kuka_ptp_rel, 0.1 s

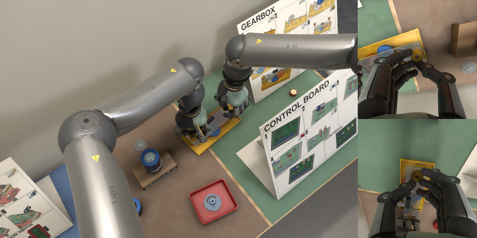R joints 88 7 -119 64 -62 11 -69, 606 -70 68, 0 1 -100, -78 -62 0, 5, tips 0 -11 143, 23 16 147, 0 11 145, -23 3 142. L joints 83 15 -106 76 -71 -3 66, 558 72 70, 0 0 -100, -7 100 0, 0, tips 0 6 141, 23 -18 148, 0 -10 145, -23 -4 143. Torso joints 813. Base. Camera 157 172 961, 45 -7 -89, -25 -97 -5

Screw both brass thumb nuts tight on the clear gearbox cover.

R: PTP_REL {A1 -0.90, A2 0.01, A3 1.58, A4 -1.04, A5 -1.12, A6 -0.87, A7 5.80}
R: GRIP(0.0)
R: SET_thumb({thumb_x 0.0, thumb_y 1.8, thumb_z -1.2})
R: SET_index({index_x 0.0, index_y 3.0, index_z 1.0})
L: SET_thumb({thumb_x 0.0, thumb_y 0.9, thumb_z 0.0})
